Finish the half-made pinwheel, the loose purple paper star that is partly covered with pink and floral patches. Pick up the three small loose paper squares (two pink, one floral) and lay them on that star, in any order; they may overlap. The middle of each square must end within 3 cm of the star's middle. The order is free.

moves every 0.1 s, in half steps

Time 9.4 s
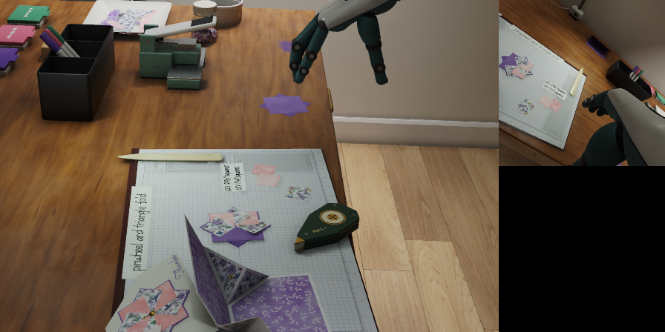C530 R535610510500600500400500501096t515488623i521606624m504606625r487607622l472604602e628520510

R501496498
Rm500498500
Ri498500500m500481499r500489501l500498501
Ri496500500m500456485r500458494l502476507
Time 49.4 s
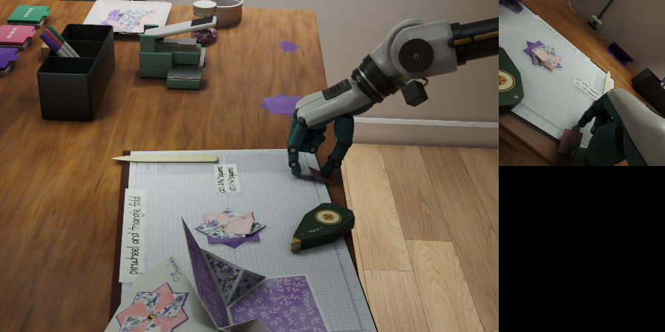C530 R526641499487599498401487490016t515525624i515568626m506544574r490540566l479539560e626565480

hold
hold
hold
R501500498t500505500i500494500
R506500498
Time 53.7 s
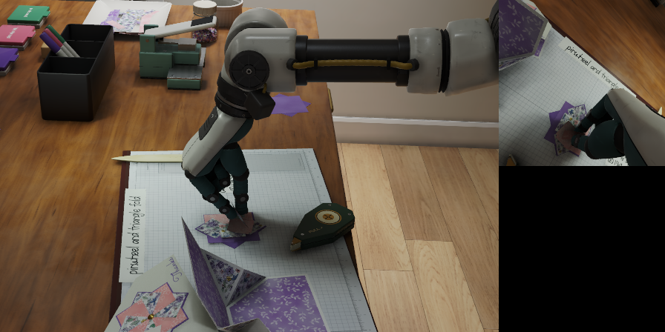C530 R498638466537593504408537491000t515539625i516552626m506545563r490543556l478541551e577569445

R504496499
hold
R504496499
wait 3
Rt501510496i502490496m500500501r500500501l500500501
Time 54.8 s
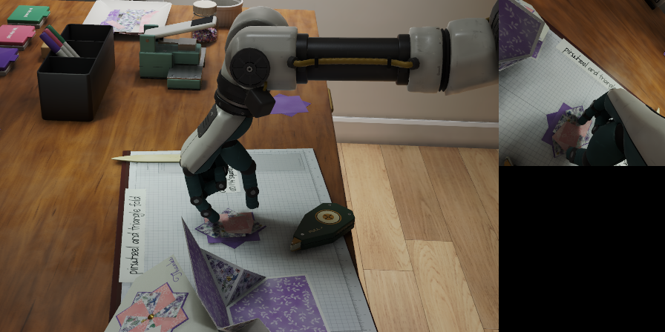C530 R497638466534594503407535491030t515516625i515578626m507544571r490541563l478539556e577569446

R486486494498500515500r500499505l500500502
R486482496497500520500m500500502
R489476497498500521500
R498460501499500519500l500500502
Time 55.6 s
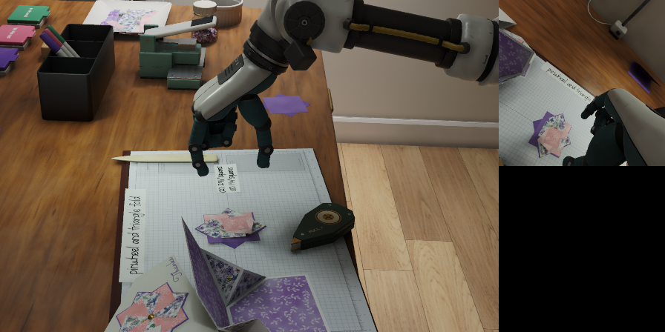C530 R499621469512599501401512490040t515509625i515585626m507544574r490540566l479540560e592574453

R563434532498500513500
R568444534498500513500
R569450536498500513500
R556462528499500511500
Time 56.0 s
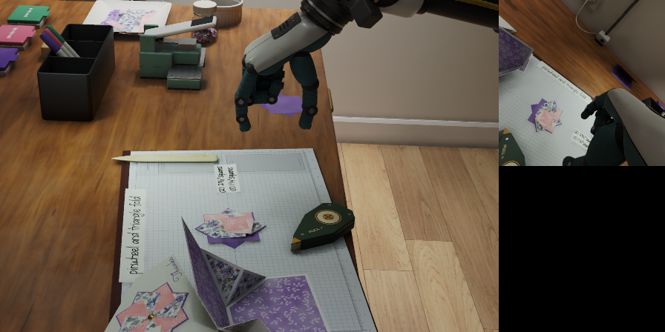C530 R512610476502600500401502490040t515509625i515585626m507544574r490540566l479540560e611572470

R539476518
R519488507499500502500
hold
hold
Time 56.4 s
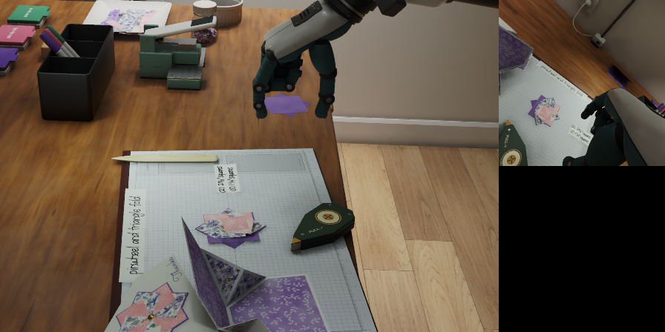C530 R516608478500600500401500490040t515509625i515585626m507544574r490540566l479540560e619567478

hold
hold
R499498498
hold
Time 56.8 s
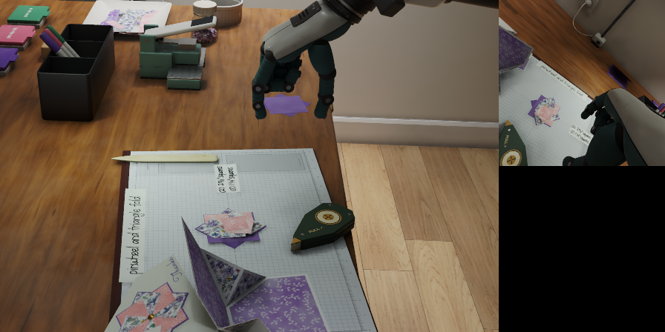C530 R515608478500600500401500490040t515509625i515585626m507544574r490540566l479540560e619567478

hold
hold
hold
hold
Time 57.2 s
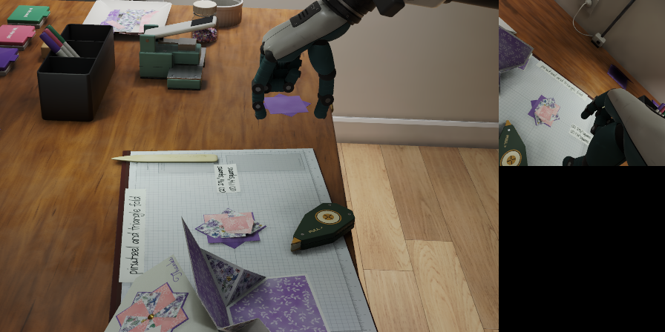C530 R515608478500600500401500490040t515509625i515585626m507544574r490540566l479540560e619568478

done
